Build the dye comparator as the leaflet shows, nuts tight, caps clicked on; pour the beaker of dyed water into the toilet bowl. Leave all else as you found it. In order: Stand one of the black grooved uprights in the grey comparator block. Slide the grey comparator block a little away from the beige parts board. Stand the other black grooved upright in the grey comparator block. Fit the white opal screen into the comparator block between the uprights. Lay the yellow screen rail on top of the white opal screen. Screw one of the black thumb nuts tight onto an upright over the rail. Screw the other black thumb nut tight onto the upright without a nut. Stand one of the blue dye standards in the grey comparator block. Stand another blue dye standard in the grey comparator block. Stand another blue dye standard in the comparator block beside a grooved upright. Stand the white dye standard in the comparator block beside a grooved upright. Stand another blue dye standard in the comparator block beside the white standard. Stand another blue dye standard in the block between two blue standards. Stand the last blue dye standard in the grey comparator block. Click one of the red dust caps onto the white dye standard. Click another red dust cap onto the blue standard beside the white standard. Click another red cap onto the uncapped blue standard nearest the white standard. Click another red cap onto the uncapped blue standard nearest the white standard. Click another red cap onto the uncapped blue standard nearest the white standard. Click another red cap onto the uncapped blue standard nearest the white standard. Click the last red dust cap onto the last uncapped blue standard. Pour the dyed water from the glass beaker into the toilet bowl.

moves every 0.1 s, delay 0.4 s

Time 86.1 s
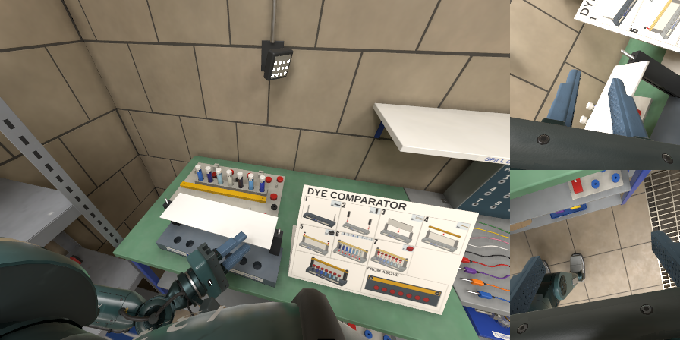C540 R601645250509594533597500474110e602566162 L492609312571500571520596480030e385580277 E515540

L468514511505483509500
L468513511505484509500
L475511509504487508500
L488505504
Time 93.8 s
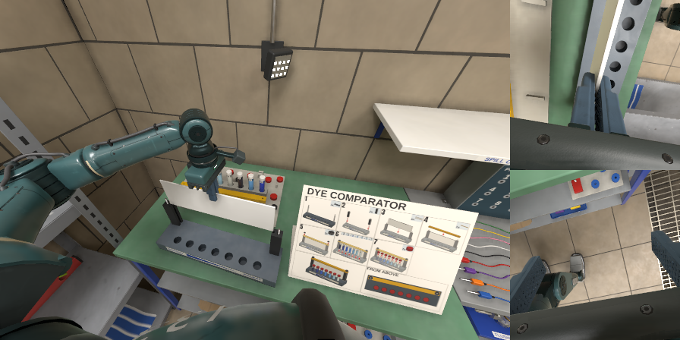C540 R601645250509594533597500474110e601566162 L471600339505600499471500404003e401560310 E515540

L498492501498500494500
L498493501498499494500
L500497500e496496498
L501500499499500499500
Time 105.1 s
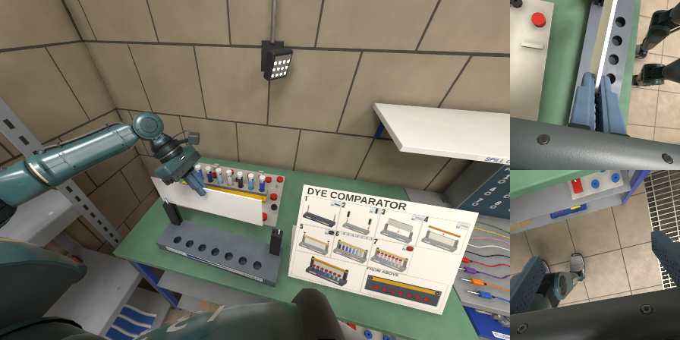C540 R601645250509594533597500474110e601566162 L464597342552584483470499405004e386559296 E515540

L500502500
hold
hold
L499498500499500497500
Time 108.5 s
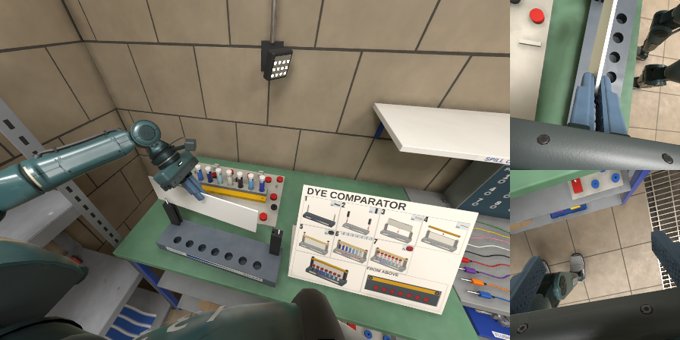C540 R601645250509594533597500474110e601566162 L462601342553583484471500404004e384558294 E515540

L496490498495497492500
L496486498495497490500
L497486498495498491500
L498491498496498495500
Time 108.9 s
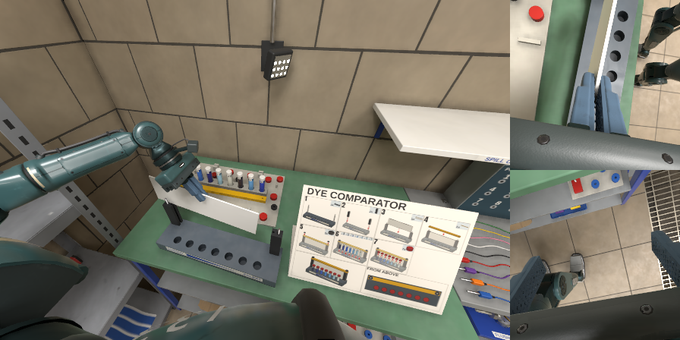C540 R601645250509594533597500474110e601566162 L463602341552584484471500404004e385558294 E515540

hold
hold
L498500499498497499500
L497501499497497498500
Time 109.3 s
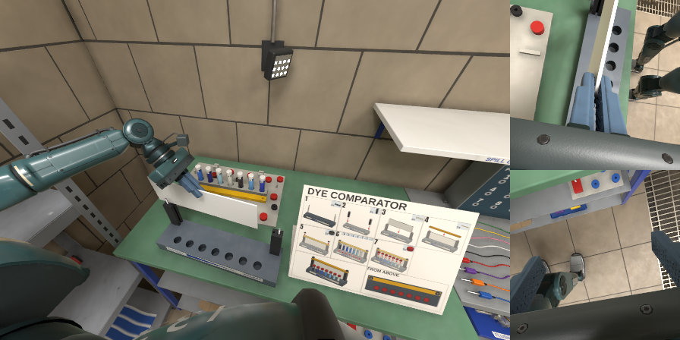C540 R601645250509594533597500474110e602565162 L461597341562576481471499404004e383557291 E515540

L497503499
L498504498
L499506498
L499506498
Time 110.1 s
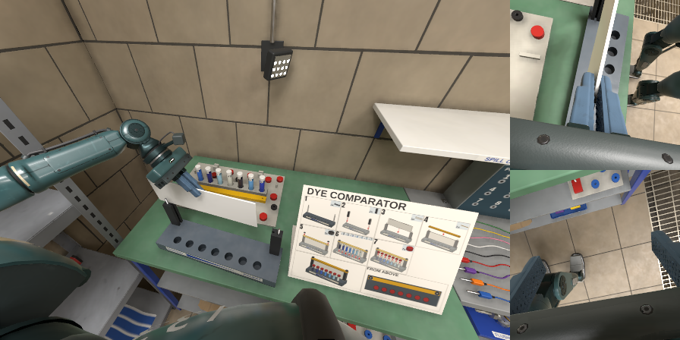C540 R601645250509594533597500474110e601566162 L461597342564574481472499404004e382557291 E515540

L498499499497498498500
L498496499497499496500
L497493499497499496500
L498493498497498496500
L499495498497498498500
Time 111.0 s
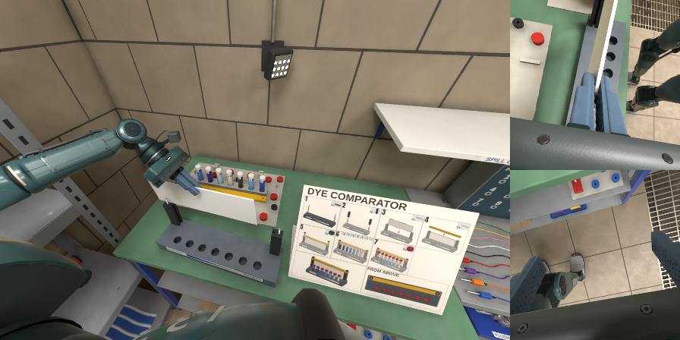C540 R601645250509594533597500474110e602566162 L460595342568570480472500404004e382557290 E515540

L498504499498498502500
L498506499
L499505499
L499505498
L499506498498498499500
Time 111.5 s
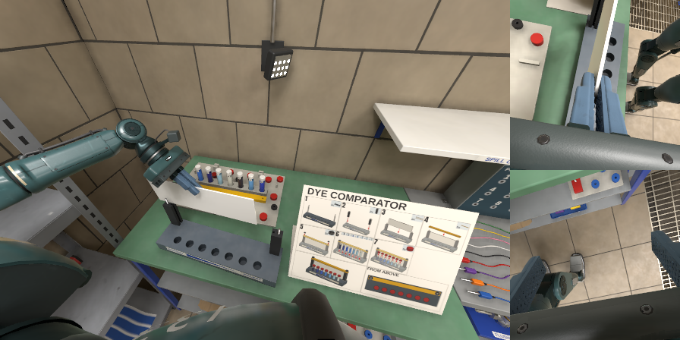C540 R601645250509594533597500474110e602566162 L460596342568570479471499404004e382557290 E515540

hold
hold
hold
L497496499496498498500
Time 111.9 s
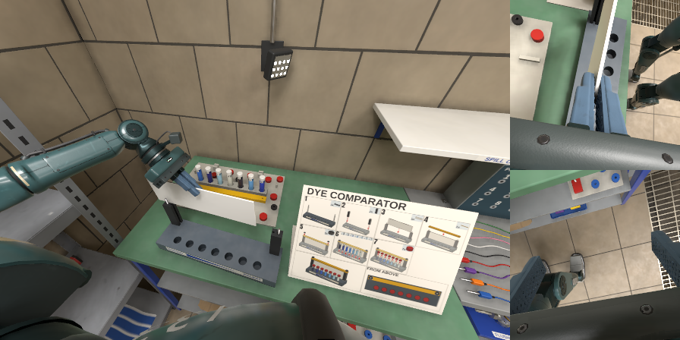C540 R601645250509594533597500474110e601566162 L460597342567572480471499404004e382558291 E515540

L496491499
L497492499497498498500
hold
hold
hold
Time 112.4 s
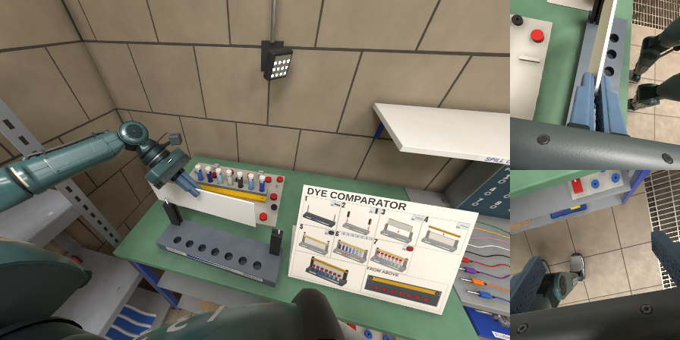C540 R601645250509594533597500474110e601566162 L460597342568571479471499404004e382558290 E515540

L498502498498497502500
L497504497
L497505497
L498505498
L499505498
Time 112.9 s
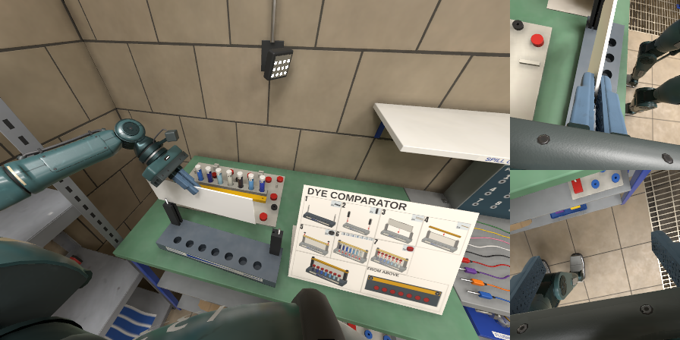C540 R601645250509594533597500474110e602565162 L459595342569569479471499404004e382557290 E515540

L499505498
hold
hold
hold
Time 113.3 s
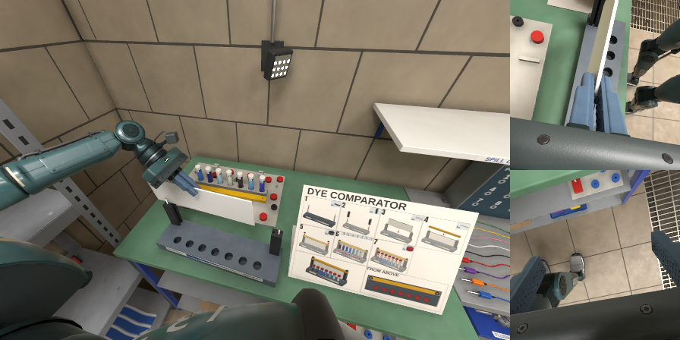C540 R601645250509594533597500474110e602566162 L459597342569570479472499404005e382557289 E515540

L497497499496498497500
L496492499496499495500
L497493499496499496500
hold
L500500498498498500500
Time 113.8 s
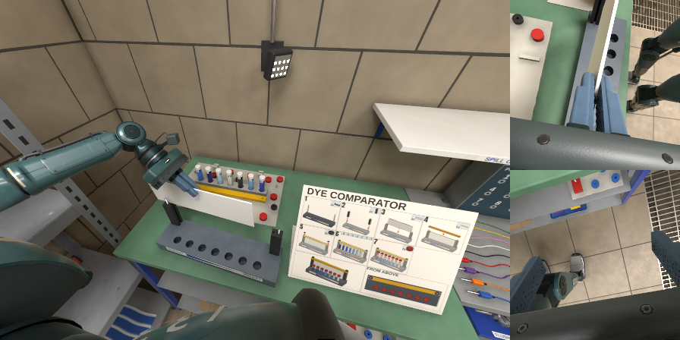C540 R601645250509594533597500474110e601566162 L459597342568571480472499404005e382558290 E515540

hold
hold
L499502499498499501500
L499504499498499502500
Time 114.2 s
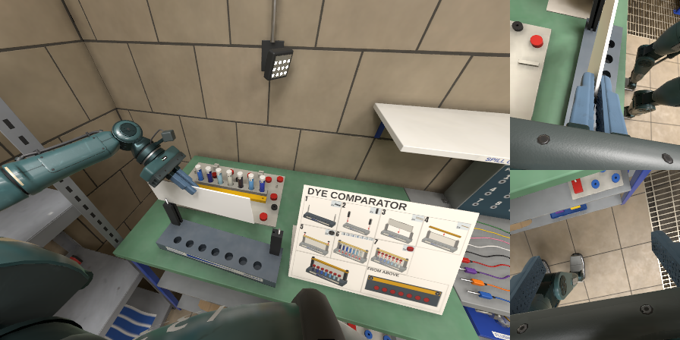C540 R601645250509594533597500474110e602566162 L458595342571567478472498404005e382558289 E515540

L498506499
L498506499498499501500
L498507498
L499506498
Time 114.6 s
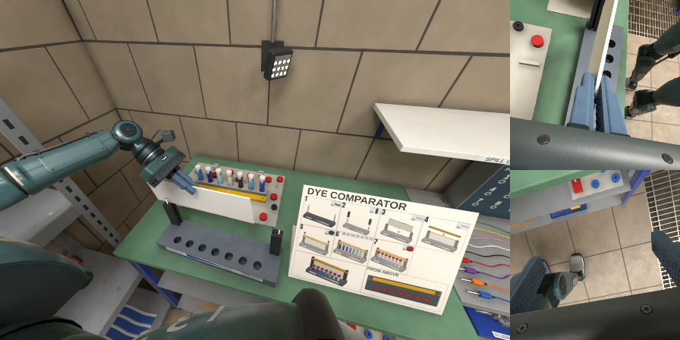C540 R601645250509594533597500474110e602566162 L458595342571567478472499404004e381558289 E515540

L499505498
hold
L498503498
hold
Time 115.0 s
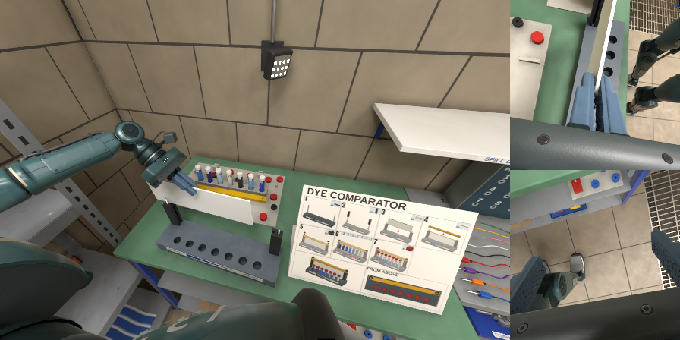C540 R601645250509594533597500474110e601566162 L458597343569569478471499404004e382558290 E515540

L498502498
L498499498
L497496499497497499500
L497493499497497499500
L497492498
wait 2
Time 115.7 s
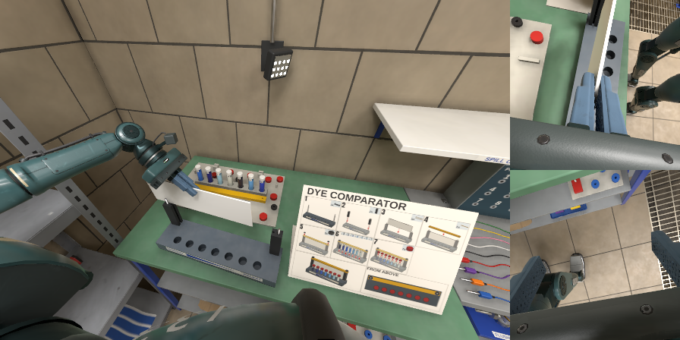C540 R601645250509594533597500474110e601566162 L458597343569569478471499404004e382558290 E515540

hold
L501497501
L503494503
L508492503499498502500
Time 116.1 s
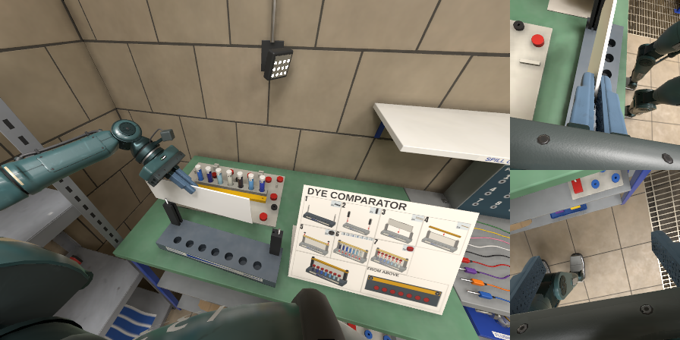C540 R601645250509594533597500474110e602566162 L457595343571567478472499404004e381558289 E515540

L512492500499498503500
L517493496500499504500
L519494493500499504500
L521496492501499503500
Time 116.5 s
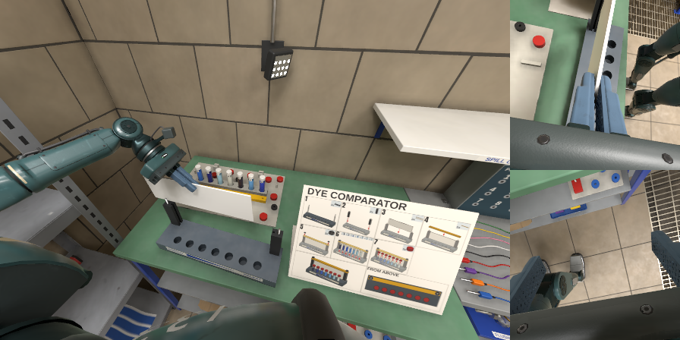C540 R601645250509594533597500474110e602565162 L458594344571567478472498404004e382558290 E515540

L521499491501500502500
L520502490501500502500e505501506
L519503491500500502500e504499506
L513506493500500502500e504503504
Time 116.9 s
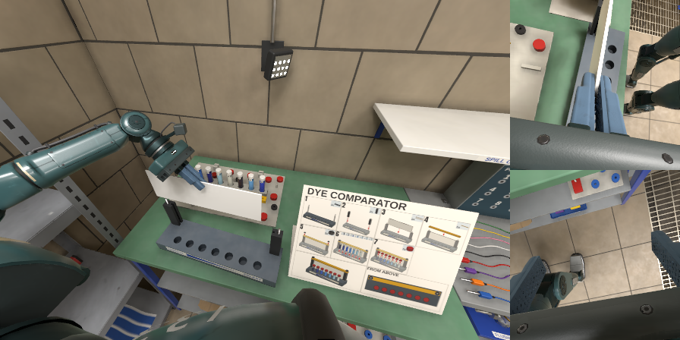C540 R601645250509594533597500474110e602566162 L465591342567571479474497404003e384558293 E515540

L508509496e503504502
L502508498
L500503500
L500500500501500500500
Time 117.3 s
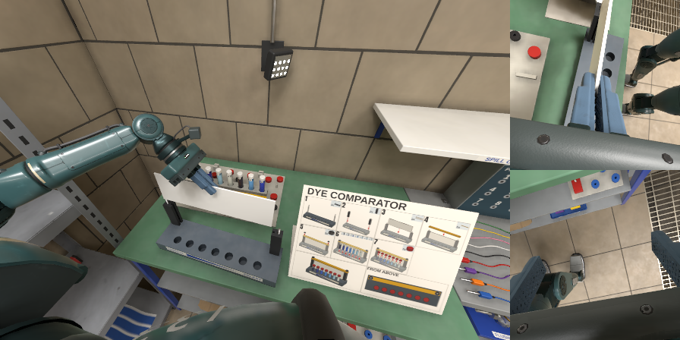C540 R601645250509594533597500474110e602565162 L473592339565573480474497403003e386559295 E515540

L500499500
hold
hold
hold
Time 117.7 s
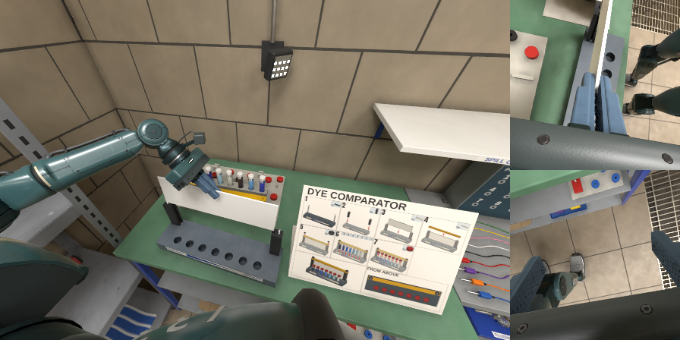C540 R601645250509594533597500474110e602566162 L474595338565574480474497404003e387560296 E515540

L499501501500501500500
L499503502
L499505502501502499500
L499504501
L499502501
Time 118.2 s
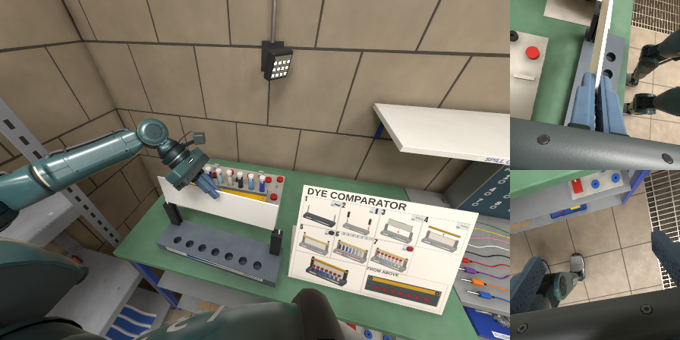C540 R601645250509594533597500474110e602566162 L474595338565574481474498404003e387560295 E515540

hold
hold
hold
L501501499
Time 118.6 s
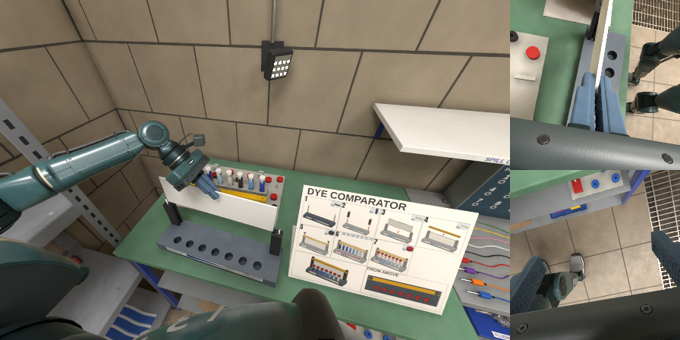C540 R601645250509594533597500474110e602566162 L474597339565573480472499404003e387561296 E515540

L502502498500501500500
L502503499
L501503500
L501504500
L501504499
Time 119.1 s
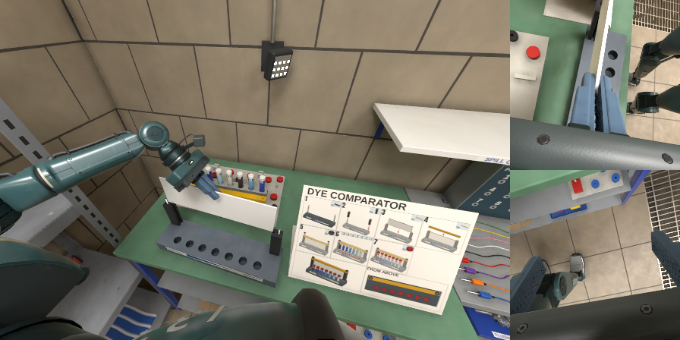C540 R601645250509594533597500474110e602566162 L474597339565573480472499404003e387561296 E515540

L500502499501500500500
hold
L500499500500500500500
hold
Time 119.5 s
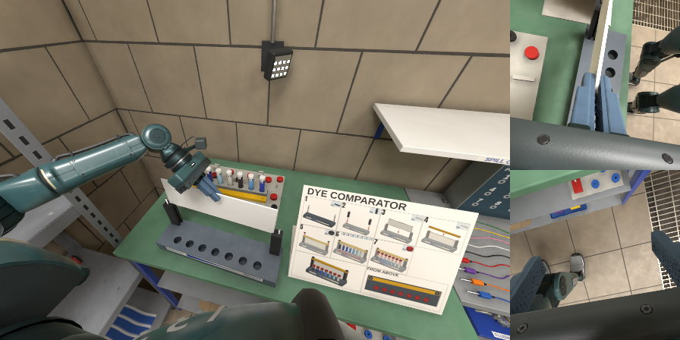C540 R601645250509594533597500474110e602566162 L474599338565573479471499404003e387562296 E515540

hold
L501501500
hold
L500502500499500499500
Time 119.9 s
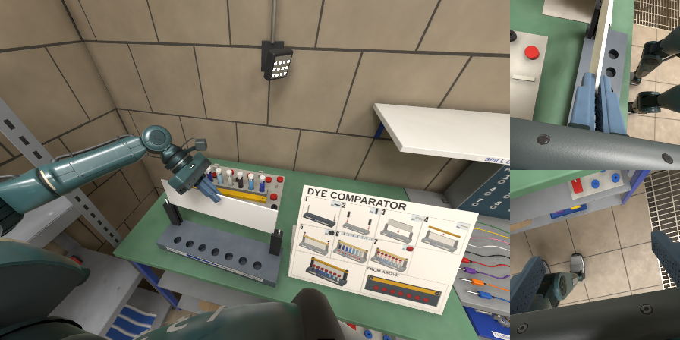C540 R601645250509594533597500474110e602566162 L475599338565574480471499404003e387562296 E515540

L499503501499500498500
L499504501499500498500
L499503500500500498500
hold
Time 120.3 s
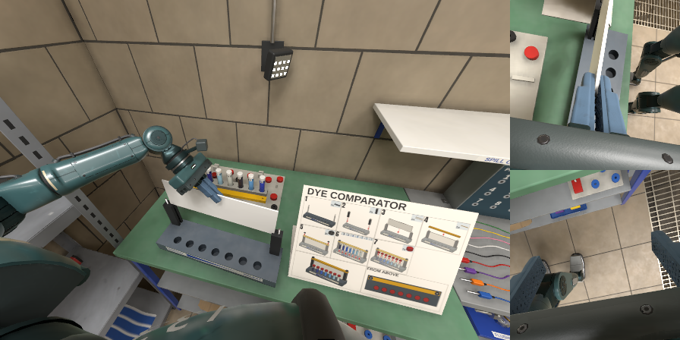C540 R601645250509594533597500474110e602566162 L475600338565574480471499404003e388562296 E515540

hold
hold
L500512500
L500524500
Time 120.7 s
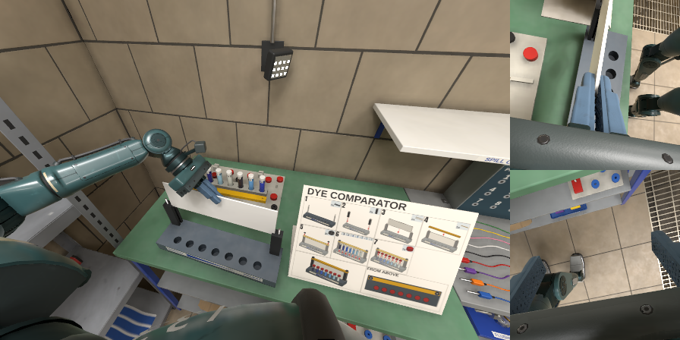C540 R601645250509594533597500474110e602566162 L474601339567572479471499404003e387563295 E515540

L500531499
L500530500
L500530500
L500529500
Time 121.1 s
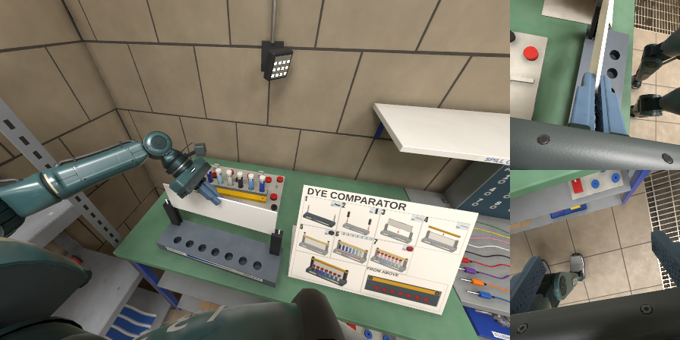C540 R601645250509594533597500474110e602566162 L474604339567572479471499404003e387563295 E515540

L500526500
L500522499
L500516499
L500512499
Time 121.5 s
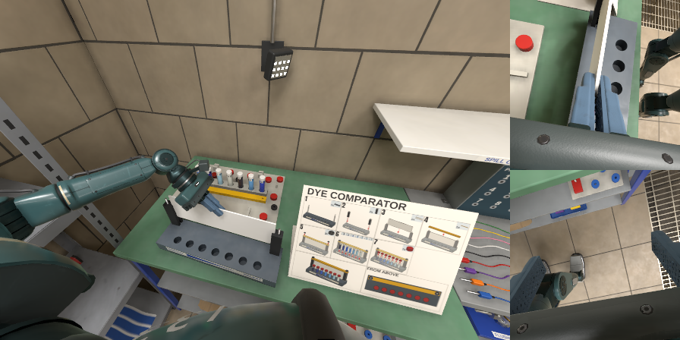C540 R601645250509594533597500474110e602566162 L475617339567571479471499404003e389568294 E515540

L500507500
hold
hold
L500500500500500500526
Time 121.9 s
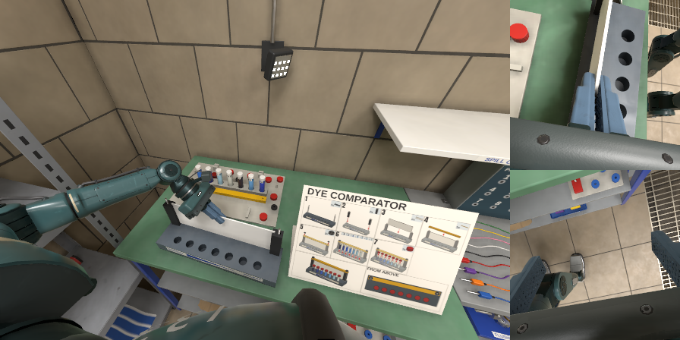C540 R601645250509594533597500474110e602566162 L474626339567571479471499404003e390572294 E515540

hold
hold
hold
hold
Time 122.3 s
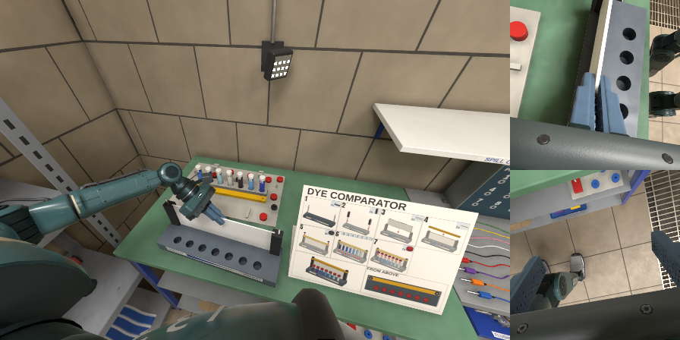C540 R601645250509594533597500474110e602566162 L474627339567571479471499404004e391572294 E515540

hold
L500498500
L500484500e496490502
L500470503500500501494
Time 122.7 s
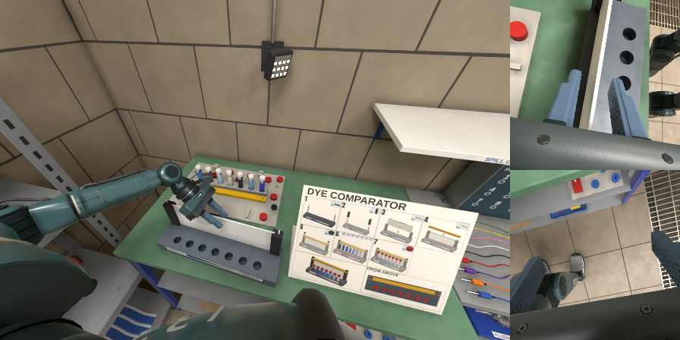C540 R601645250509594533597500474110e602566162 L474627339567571479471499404029e391572294 E515540

L500469517503499506500
L501480532505498510500
L502499546507497514500
L502518551508497516500
L502527553509498517500
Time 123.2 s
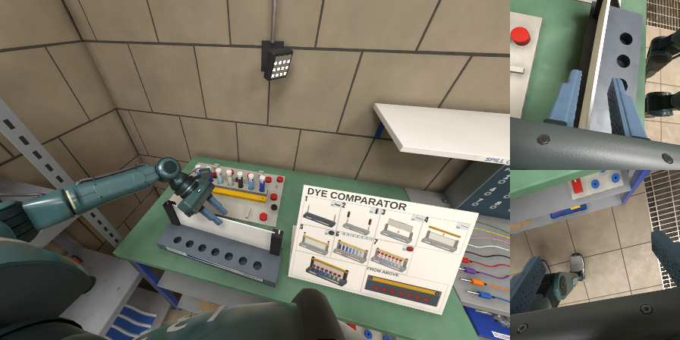C540 R601645250509594533597500474110e602566162 L474620339567572479471499404024e390569295 E515540

L500529554509498517500
L496529554510497518500
L491531552510496519500
L483532549511496520500e538497519
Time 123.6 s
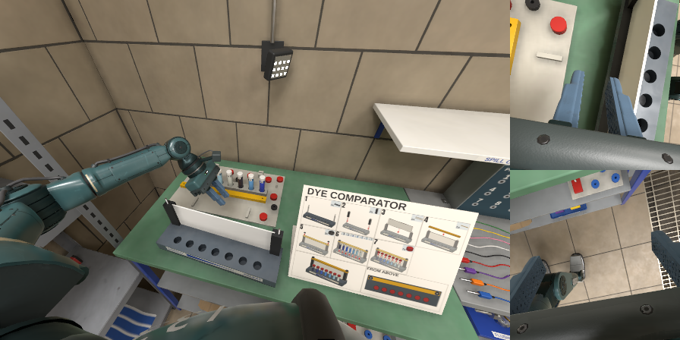C540 R601645250509594533597500474110e602566162 L475619355553584488474503403023e399569304 E515540

L476533546511497520500
L470530538510497518500
L470525527508498515500
L479515515505499509500
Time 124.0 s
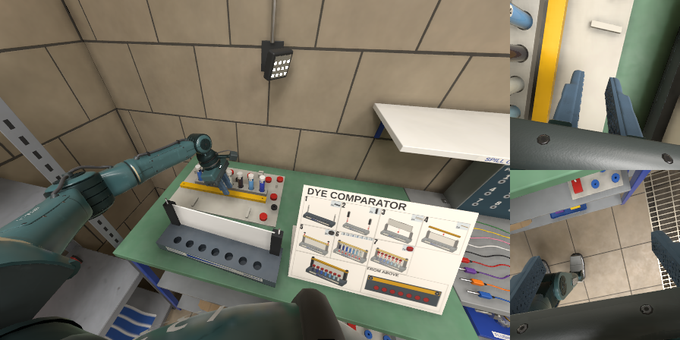C540 R601645250509594533597500474110e602566162 L474629375534594499476507403023e416570315 E515540

L491506505
L498502501501500501500
hold
hold
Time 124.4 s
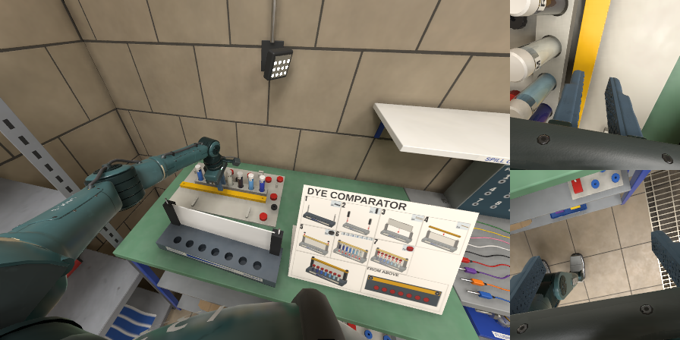C540 R601645250509594533597500474110e602566162 L463643392507599513478514403023e429570319 E515540

hold
hold
L498511501
L496521502
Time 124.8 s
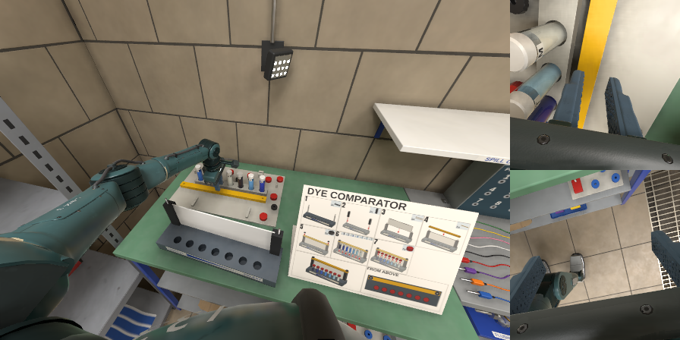C540 R601645250509594533597500474110e602566162 L461644394503599515478515404023e430570319 E515540

L496524502
L497518502
L499513502
L500509500
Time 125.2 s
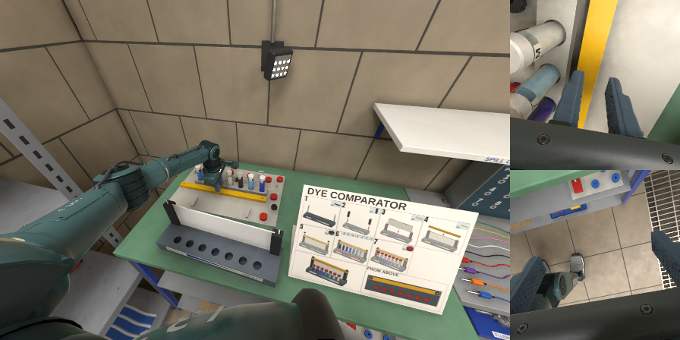C540 R601645250509594533597500474110e602566162 L460647394503599515478515404023e431571319 E515540

L499505496
L498505491
L497505488
L496504487
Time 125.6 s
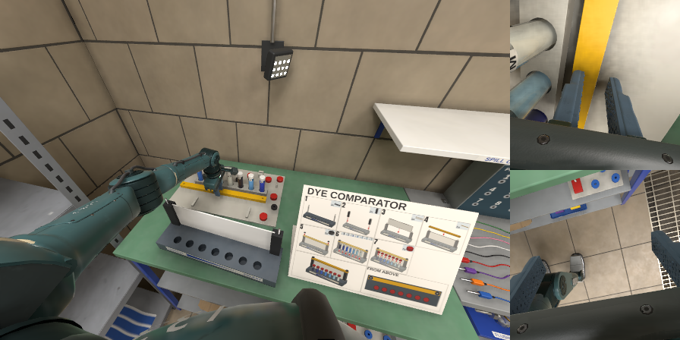C540 R601645250509594533597500474110e602566162 L459654395503599515478515404023e437574319 E515540

L497500491
L498495495499500500514
L500490501502500500500
L501486505505500499500
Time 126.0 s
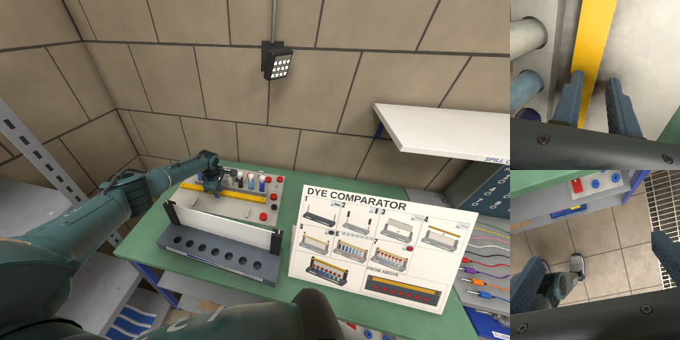C540 R601645250509594533597500474110e602566162 L459654393504599516478517404024e432575318 E515540

L502485508507500498500
L502486509508500498500e486493498
L502491506506500498500
hold
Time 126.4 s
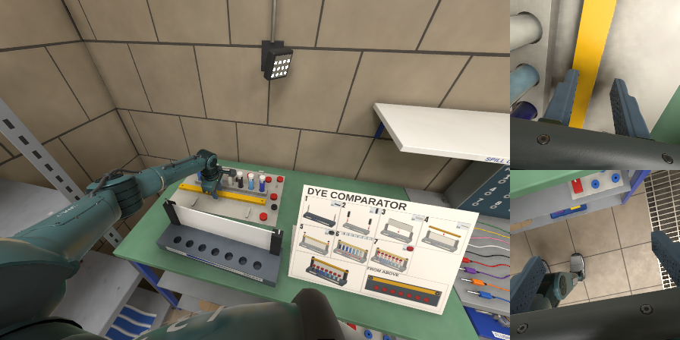C540 R601645250509594533597500474110e602566162 L458651391504598518478518404038e427574317 E515540

hold
hold
L500510501
L500519501500501501500
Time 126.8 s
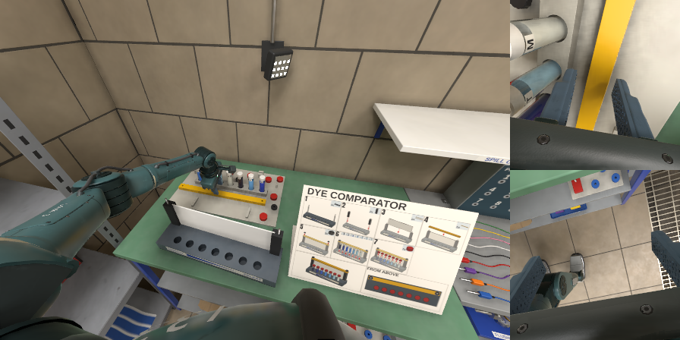C540 R601645250509594533597500474110e602566162 L459647394506596527479527406038e422572316 E515540

L500522500
L500516500
L500509500
hold
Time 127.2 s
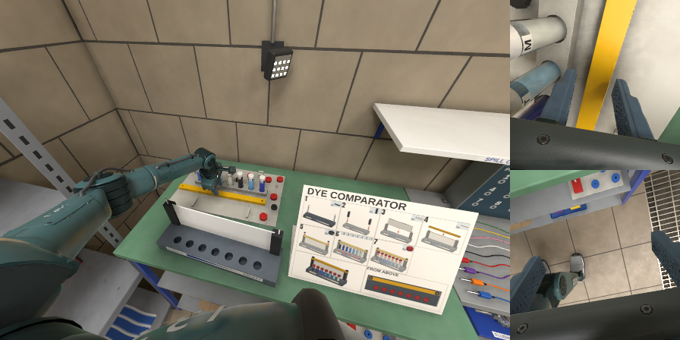C540 R601645250509594533597500474110e602566162 L459648394506596527479528406038e422573316 E515540

hold
L500500500500500500462
hold
hold
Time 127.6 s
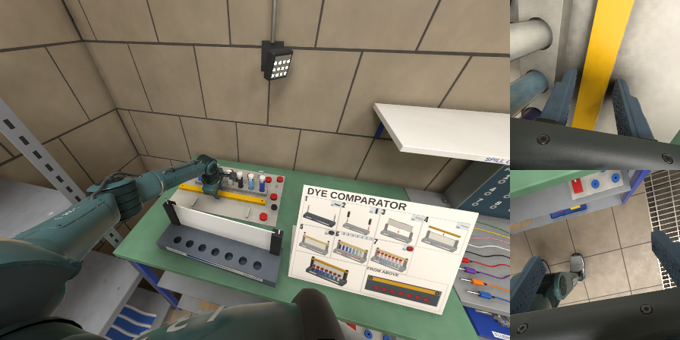C540 R601645250509594533597500474110e602566162 L459655394506596527478527406038e426576316 E515540

hold
hold
hold
hold
hold
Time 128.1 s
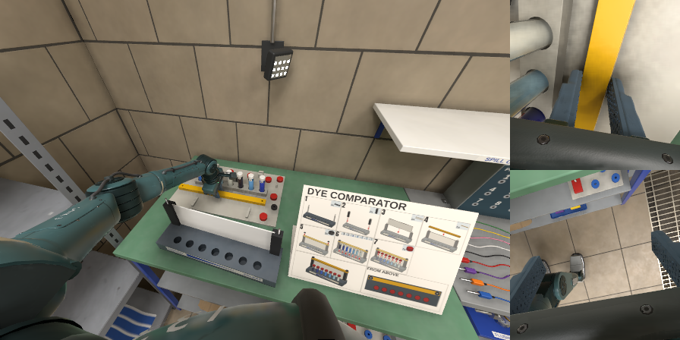C540 R601645250509594533597500474110e602566162 L459655394506596527478527406027e426576316 E515540

L502487497
L504473493
L509462485
L513460476499501500500
L516460471
L516460470498501500500e479483497
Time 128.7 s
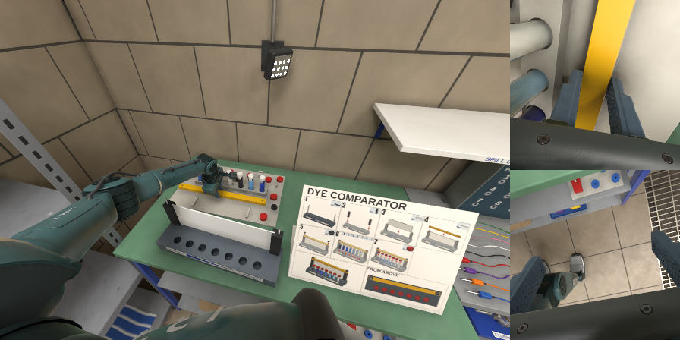C540 R601645250509594533597500474110e602566162 L459652393506596527478527406027e425575316 E515540

L514463467498501500500
L512465464498501500500
L510467460498501500500
L508469458498501499500
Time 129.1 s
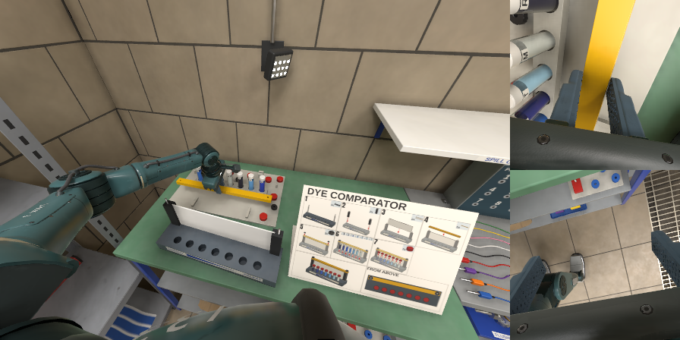C540 R601645250509594533597500474110e602566162 L465636384505596526477527406027e414570314 E515540

L506473457498501499500
L504476455498502500500
L503477453
L502478454498501500500
